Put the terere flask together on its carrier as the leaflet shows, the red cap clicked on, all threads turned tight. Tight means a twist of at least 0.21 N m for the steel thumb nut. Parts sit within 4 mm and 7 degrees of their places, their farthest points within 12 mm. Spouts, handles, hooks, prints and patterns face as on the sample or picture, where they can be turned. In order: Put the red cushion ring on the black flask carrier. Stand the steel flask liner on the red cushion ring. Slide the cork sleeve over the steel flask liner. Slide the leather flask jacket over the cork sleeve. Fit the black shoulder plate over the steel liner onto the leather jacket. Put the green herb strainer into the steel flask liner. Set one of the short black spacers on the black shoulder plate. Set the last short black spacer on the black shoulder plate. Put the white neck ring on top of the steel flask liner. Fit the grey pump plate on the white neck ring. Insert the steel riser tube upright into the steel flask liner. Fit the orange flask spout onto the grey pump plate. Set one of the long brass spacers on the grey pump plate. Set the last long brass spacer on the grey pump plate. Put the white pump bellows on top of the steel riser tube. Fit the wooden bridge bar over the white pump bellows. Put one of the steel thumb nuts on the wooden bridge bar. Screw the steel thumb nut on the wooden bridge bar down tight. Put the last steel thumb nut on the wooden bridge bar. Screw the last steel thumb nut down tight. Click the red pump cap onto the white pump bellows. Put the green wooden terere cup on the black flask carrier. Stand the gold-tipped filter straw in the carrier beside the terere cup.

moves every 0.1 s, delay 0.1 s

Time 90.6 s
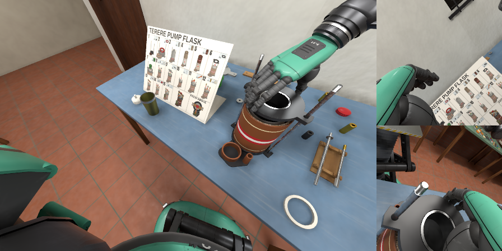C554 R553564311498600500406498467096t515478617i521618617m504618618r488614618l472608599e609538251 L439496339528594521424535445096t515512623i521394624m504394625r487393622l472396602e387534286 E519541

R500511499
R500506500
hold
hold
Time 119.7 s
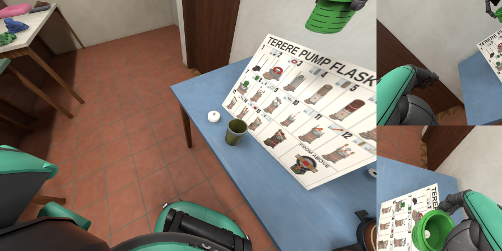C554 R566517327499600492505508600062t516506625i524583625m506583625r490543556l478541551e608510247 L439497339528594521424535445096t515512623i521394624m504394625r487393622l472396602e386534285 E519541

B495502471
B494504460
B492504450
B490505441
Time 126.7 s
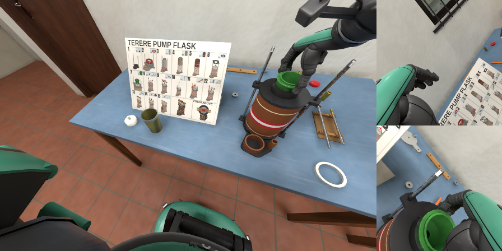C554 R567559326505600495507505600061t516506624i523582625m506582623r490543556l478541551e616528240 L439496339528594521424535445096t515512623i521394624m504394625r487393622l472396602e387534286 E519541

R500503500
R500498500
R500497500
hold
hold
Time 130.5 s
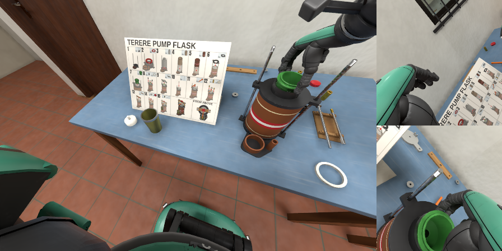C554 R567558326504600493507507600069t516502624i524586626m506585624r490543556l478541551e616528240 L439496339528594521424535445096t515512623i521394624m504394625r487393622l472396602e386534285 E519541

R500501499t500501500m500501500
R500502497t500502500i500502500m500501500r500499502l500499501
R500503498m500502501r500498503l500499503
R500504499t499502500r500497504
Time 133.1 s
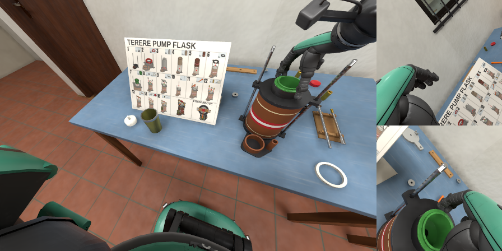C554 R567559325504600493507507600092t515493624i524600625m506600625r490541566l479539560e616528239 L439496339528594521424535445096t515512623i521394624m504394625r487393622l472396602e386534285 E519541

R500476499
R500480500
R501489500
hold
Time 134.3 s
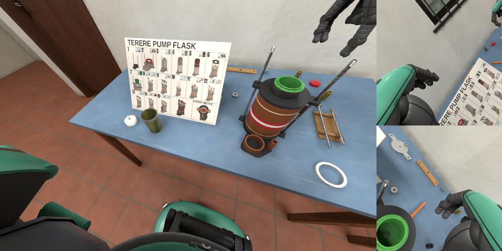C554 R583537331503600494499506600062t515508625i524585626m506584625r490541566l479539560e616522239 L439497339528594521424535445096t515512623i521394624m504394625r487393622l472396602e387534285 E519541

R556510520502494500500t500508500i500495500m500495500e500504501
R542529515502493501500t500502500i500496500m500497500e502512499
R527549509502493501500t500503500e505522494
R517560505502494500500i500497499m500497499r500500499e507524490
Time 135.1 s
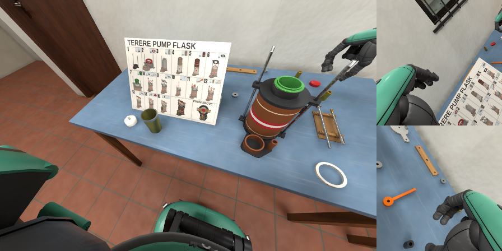C554 R611568341501600498480502598038t515520625i524573625m506573625r490541566l479539560e618534236 L439496339528594521424535445096t515512623i521394624m504394625r487393622l472396602e386534285 E519541

R508557503502495500500
R505545501
R502531500
R500515500
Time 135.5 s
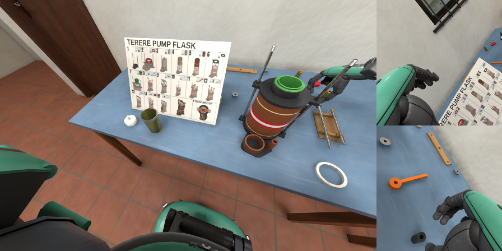C554 R615591342500600500474500596038t515520625i524573626m506573625r490541566l479539560e617543236 L439496339528594521424535445096t515512623i521394624m504394625r487393622l472396602e386533285 E519541

R500505500
hold
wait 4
R500498499
hold
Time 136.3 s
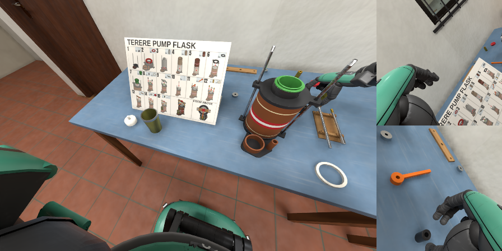C554 R615595342501600500474500596038t515520625i524573626m506573625r490541566l479539560e617545236 L439496339528594521424535445096t515512623i521394624m504394625r487393622l472396602e386534285 E519541

R500499500
hold
hold
R499510500
R499521501500499500500
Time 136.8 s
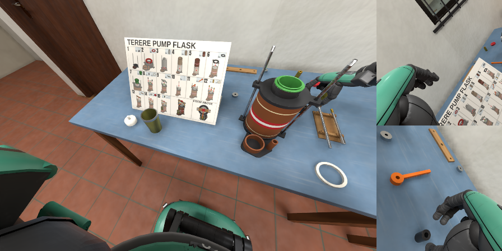C554 R615595342501600500474500596038t515520625i524573626m506573625r490541566l479539560e617545236 L439496339528594521424535445096t515512623i521394624m504394625r487393622l472396602e386534285 E519541

R499525500e497506503
R500520500e498504502
R500511500
hold
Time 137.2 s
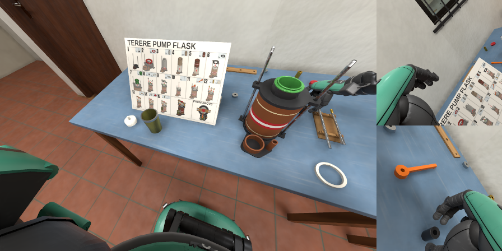C554 R615604343501600500473500596038t515520625i524573626m506573625r490541566l479539560e615547237 L439497339528594521424535445096t515512623i521394624m504394625r487393622l472396602e386534285 E519541

hold
hold
Rt500503500i500497500m500497500
Rt500505500i500494500m500495500
Rt500505500i500494500m500495500
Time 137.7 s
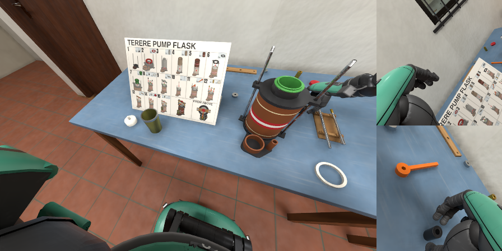C554 R615605343501600500473500596035t515522625i524572626m506571625r490541566l479539560e615548237 L439497339528594521424535445096t515512623i521394624m504394625r487393622l472396602e386534285 E519541

Rt500505500i500494500m500495500
Rt500505500i500494500m500495500
Rt500505500i500494500m500495500
Rt500505500i500494500m500495500
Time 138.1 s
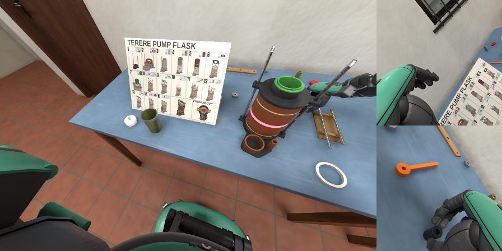C554 R615605343501600500473500596021t515528625i524564626m506565625r490541566l479539560e615548237 L439497339528594521424535445096t515512623i521394624m504394625r487393622l472396602e386534285 E519541

Rt500505500i500494500m500495500
Rt500505500i500494500m500495500
Rt500502499i500498499m500499499
Rt500509497i499496498m500498498l500500499
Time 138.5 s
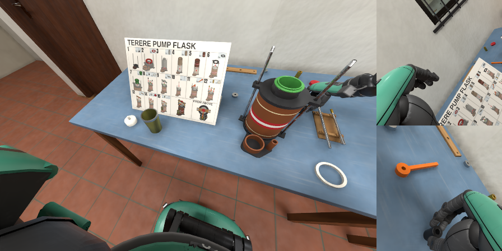C554 R615605343501600500473500596013t515531625i524558626m506560626r490541566l479539560e615548237 L439497339528594521424535445096t515512623i521394624m504394625r487393622l472396602e386534285 E519541

Rt501515495i499494497m500495497r500500497l500500497
Rt502518494i498491497m499492497
Rr500500497l501500497
R500498500r500500497l501501497
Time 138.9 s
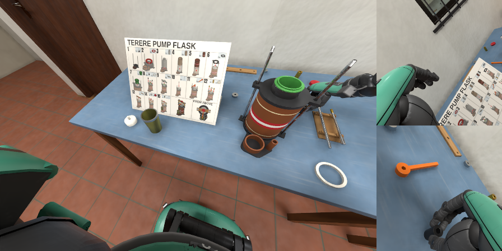C554 R615605343501600500473500596011t515533624i524558625m506560625r490541563l479539557e615548237 L439497339528594521424535445096t515512623i521394624m504394625r487393622l472396602e386534285 E519541

R500490500
R500480500r499500497l500500498
R500475499r499500497l500500498
R500477499
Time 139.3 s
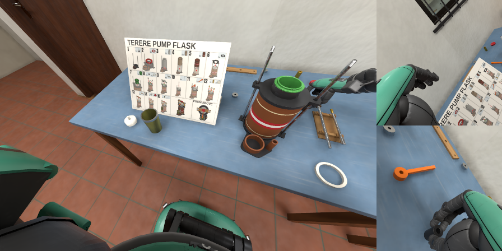C554 R615600343501600500473500596011t515534624i524558626m505560625r490540560l479540554e616547237 L439497339528594521424535445096t515512623i521394624m504394625r487393622l472396602e386534285 E519541

R500486500
R500495500r500501498l500501499
hold
hold
R499488499500499501500r500501499l500501499
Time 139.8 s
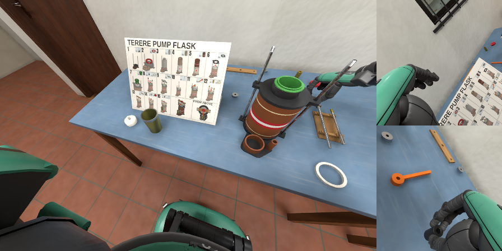C554 R615595342501600500473500596011t515534624i524558626m505560625r490541557l478541552e616545236 L439497339528594521424535445096t515512623i521394624m504394625r487393622l472396602e386534285 E519541

R497474497500498501500
R496456496501496500500
R494444494501495500500r500502499e504480498
R493436493500494501500e502478500
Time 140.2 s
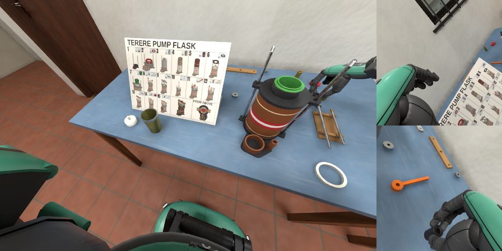C554 R614585342500600501470499595011t515534624i524558626m505560625r490542556l478542551e617542235 L439497339528594521424535445096t515512623i521394624m504394625r487393622l472396602e386534285 E519541

R493435493500494501500e500478503
R493435494500493501500e498477506
R493434493500493500500
R493434493501494500500
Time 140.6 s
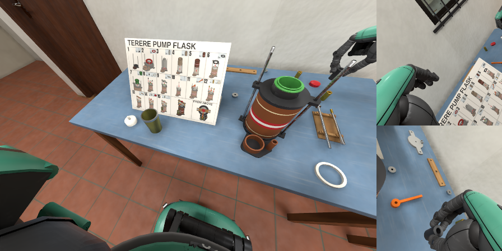C554 R611558339499600502462498592011t515534624i524558626m505560625r490543555l478542551e618532236 L439496339528594521424535445096t515512623i521394624m504394625r487393622l472396602e386534285 E519541

R492434493501494501500
R489438490500494501500
R482444484500493500500
R470465473501493500500e504490489
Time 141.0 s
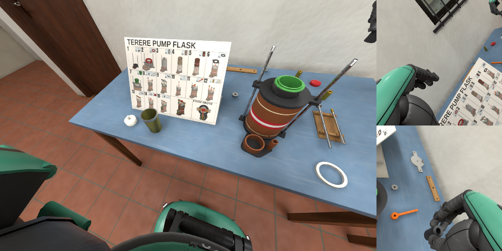C554 R607531336498600503454497589011t515534624i524558626m505560625r490543555l478542551e615522241 L439496339528594521424535445096t515512623i521394624m504394625r487393622l472396602e386533285 E519541

R459487462501493501500e514501472
R454500456500494501500
R456508459499495501500
R469514473500496501500
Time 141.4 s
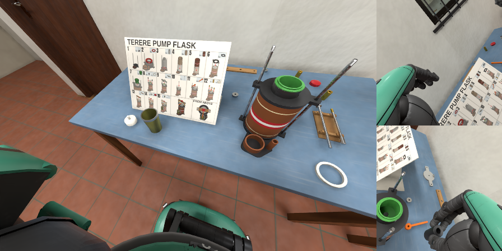C554 R592522321498600504445496583011t515534624i524558626m505560625r490543555l478542551e618521233 L439496339528594521424535445096t515512623i521394624m504394625r487393622l472396602e387533286 E519541

R484520487
R495516495
R499507499
hold
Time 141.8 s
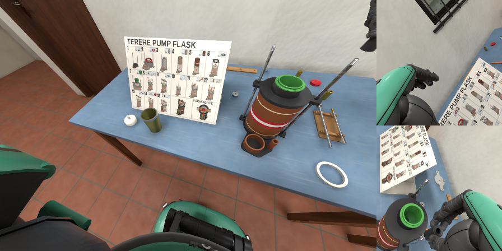C554 R583528314498600504442496581011t515534624i524558626m505560625r490543555l478542551e621524226 L439496339528594521424535445096t515512623i521394624m504394625r487393622l472396602e387533285 E519541

hold
Rt501516495i498490496
hold
hold
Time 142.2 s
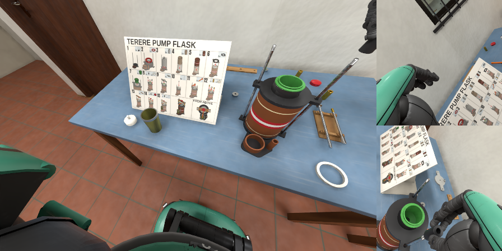C554 R583528314497600503442496581011t515533624i524558625m505560625r490543555l478542551e621524226 L439496339528594521424535445096t515512623i521394624m504394625r487393622l472396602e387533285 E519541

R500501500
hold
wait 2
E492497
E468488
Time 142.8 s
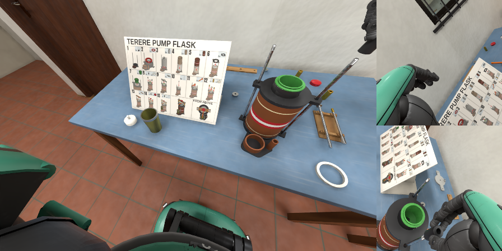C554 R583528314497600503442496581010t514533624i524557625m505560625r490543555l478542551e621524226 L439496339528594521424535445096t515512623i521394624m504394625r487393622l472396602e387533285 E519541

E435475
E404464
E386457
E388458
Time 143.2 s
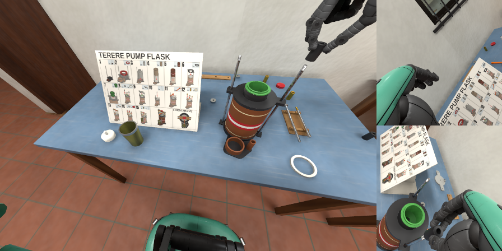C550 R564529328496600503427496568010t514533624i524557625m505560625r490543555l478542551e619526249 L418497323523594526437535431096t515512623i521394624m504394625r487393622l472396602e377534260 E507537

E409466
E444479
hold
hold
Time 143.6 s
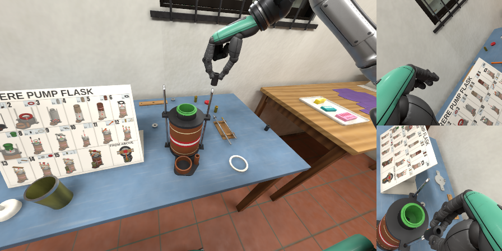C541 R520533343496600501406496534010t514533624i524557625m505560625r490543555l478542551e602529293 L388500282511594533469535411096t515512623i521394624m504394625r487393622l472396602e375538208 E483528

hold
hold
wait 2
R500505500500500499500
R499510500500500498500t503516495
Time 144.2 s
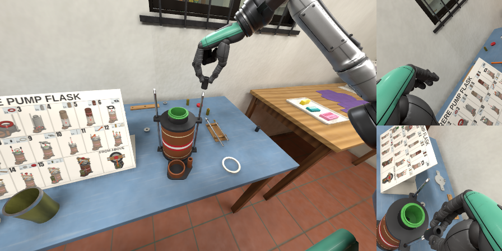C540 R516533344496600501405495531010t514533624i524557625m505560625r490543555l478542551e600529296 L386501278510594533472535410096t515512623i521394624m504394625r487393622l472396602e376538204 E481527

R499512500
R500509500
hold
R500501500
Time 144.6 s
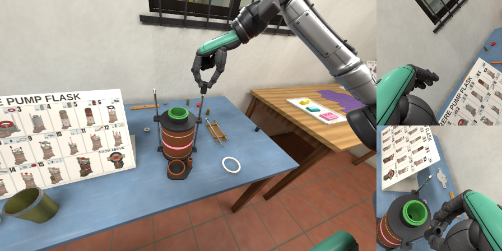C540 R516537344497600501405497531011t515533624i524557625m505559625r490543555l478542551e600530296 L386501278510594533472535410096t515512623i521394624m504394625r487393622l472396602e376538203 E481527

hold
hold
R500508500
R500518499
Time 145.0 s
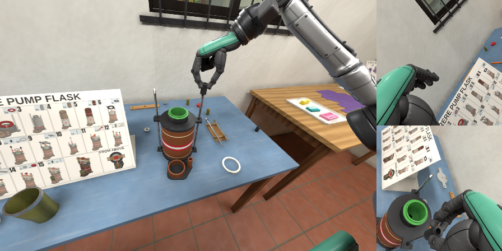C540 R516538344497600501405497531011t515533624i524557625m505559625r490543555l478542551e600531296 L386501278510594534472535410096t515512623i521394624m504394625r487393622l472396602e376538204 E481527

R500525500500500499500
R500528500
R500529500e508506493
R501530500
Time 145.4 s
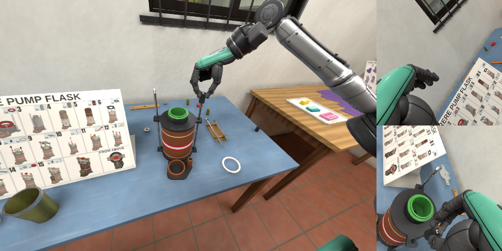C540 R516547344498600501405498531011t515533624i524557625m505559625r490543555l478542551e602534294 L386501278510594533472535410096t515512623i521394624m504394625r487393622l472396602e376538203 E481527

R501529500
R500528499
R500522500
R500515500
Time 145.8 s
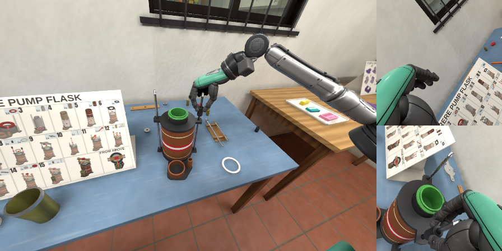C540 R516560344498600501405498531010t515533624i524557625m505560625r490543555l478542551e605537292 L386501278510594534472535410096t515512623i521394624m504394625r487393622l472396602e376538203 E481527

R500507500
hold
hold
hold
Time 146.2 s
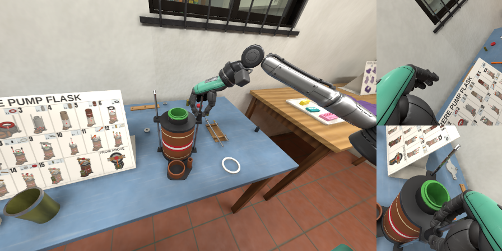C540 R516564344498600501405498530010t515533624i524557625m505559625r490543555l478542551e606538291 L386501278510594534472535410096t515512623i521394624m504394625r487393622l472396602e376538203 E481527

Rt501508498i499495499m500496499
Rt499500500i500499500m500499500
Rt500499500i500501500m500501500
Rt500499500i500502500m500502500
Rt500499500i500502500m500503500
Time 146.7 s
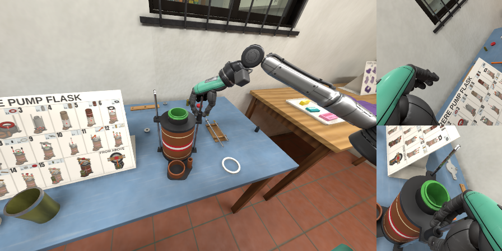C540 R516564344498600501405498530014t515531625i524559626m505561625r490543555l478542551e606538291 L386501278510594533472535410096t515512623i521394624m504394625r487393622l472396602e376538203 E481527

Rt500498500i500503500m500503500
Rt500493500i500510500m500508500r500498504l500499503
Ri500509500m500506500
Rm501504500r500498507l501498506
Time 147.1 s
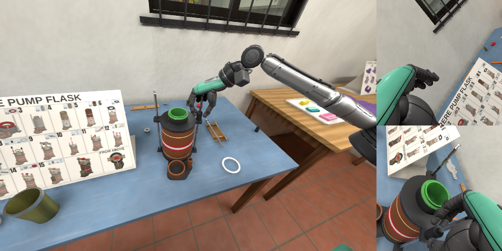C540 R516564344498600501405498530025t515527625i524566626m505567625r490542558l478541552e606538291 L386501278510594533472535410096t515512623i521394624m504394625r487393622l472396602e376538203 E481527

Rt500499500r500500504
Rr500500504l500500503
Rl500500502
R501494500r500500502
R501484500
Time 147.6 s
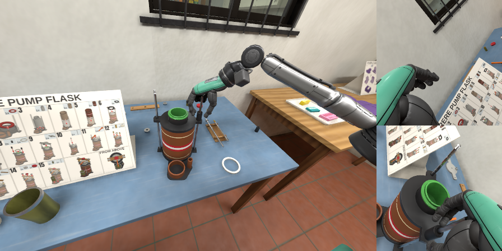C540 R516564344498600501405498530030t515524625i524569626m506569625r490541564l478540558e606538291 L386501278510594534472535410096t515512623i521394624m504394625r487393622l472396602e376538203 E481527

R500475500r500499501l501500501
R500469499r500499501
R500466499
R500465500e493488506
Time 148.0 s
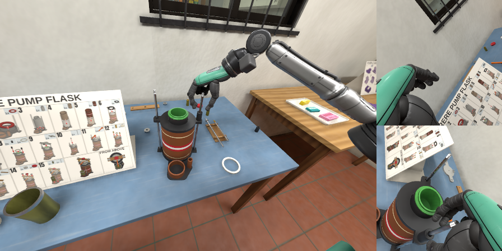C540 R516555344498600501405498531030t515524625i524569626m506569625r490541565l479539559e604536293 L386501278510594533472535410096t515512623i521394624m504394625r487393622l472396602e376538203 E481527

R500467500
R500471500
R500480500
R500490500
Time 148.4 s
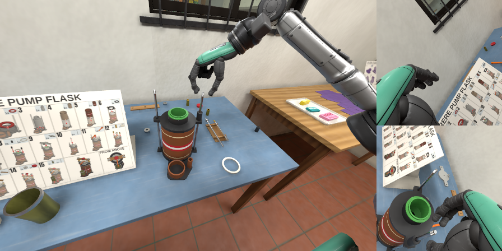C540 R516541344498600501405498531030t515524625i524569626m506569625r490540566l479539559e601532296 L386501278510594533472535410096t515512623i521394624m504394625r487393622l472396602e376538203 E481527

hold
hold
hold
R509495503500503500500t500496500i500504500m500504500
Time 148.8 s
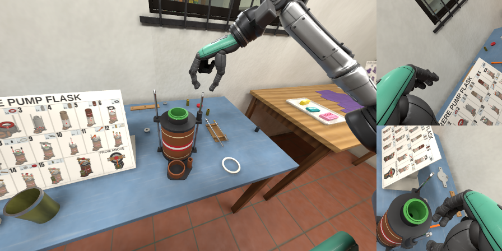C540 R516539344498600501405498531030t515524625i524569626m506569625r490540566l479539559e600531296 L386501278510594533472535410096t515512623i521394624m504394625r487393622l472396602e376538203 E481527

R519488508500506500500
R533480514500510500500
R543476519500514500500
R551477522500516500500
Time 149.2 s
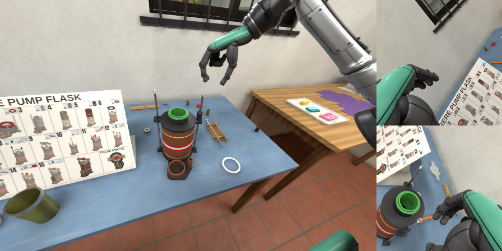C540 R526533349498600501409498541038t514521625i524573626m506573625r490540566l479539559e602530294 L386501278510594534472535410096t515512623i521394624m504394625r487393622l472396602e376538203 E481527

R555482524500517499500e511493489
R557490525500517499500e511494489
R558495526500516500500e510496490
R559499526500516500500
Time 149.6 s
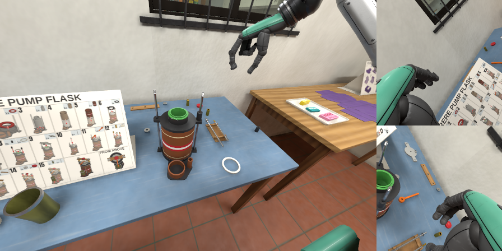C540 R549527359499600501421498562038t514520625i524573626m506573625r490540566l479539559e607527290 L386501278510594534472535411096t515512623i521394624m504394625r487393622l472396602e376538203 E481527

R558500526500516499500
R558500526500516499500
R557502526500517499500
R555511524500518499500
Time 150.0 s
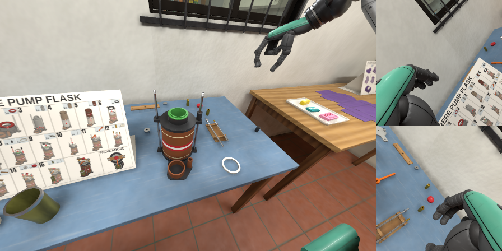C540 R574526370499600501438499578038t514520625i524573626m506573625r490540566l479539559e609527287 L386501278510594534472535410096t515512623i521394624m504394625r487393622l472396602e376538203 E481527

R551522523500519499500
R541537519500519499500
R531550515500518499500
R522558511500517499500
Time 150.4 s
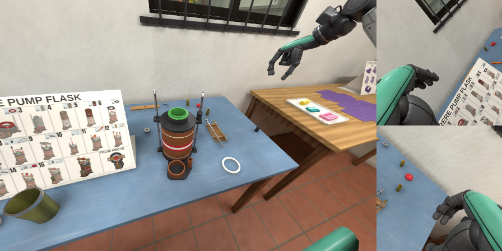C540 R593538379500600500461500592038t514520625i524573626m506573625r490540566l479539559e611529285 L386501278510594534472535410096t515512623i521394624m504394625r487393622l472396602e376538203 E481527

R517560508500517500500
R516561507501517500500
R516561507500516500500
R516560508500516500500
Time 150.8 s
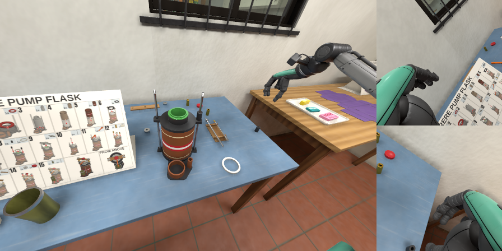C540 R601564382500600500485500599038t514520625i524573626m506573625r490540566l479539559e616535278 L386501278510594534472535410096t515512623i521394624m504394625r487393622l472396602e376538203 E481527

R516560508500516500500e502505497
R515559507500515499500e499505501
R513555506500513499500
R508545503500509500500
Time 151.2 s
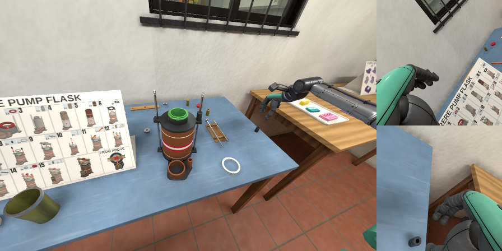C540 R608589386500600499507501600038t514520625i524573626m506573625r490540566l479539559e617538277 L386501278510594534472535410096t515512623i521394624m504394625r487393622l472396602e376538203 E481527

R503531502
R500515501
R500505500
hold
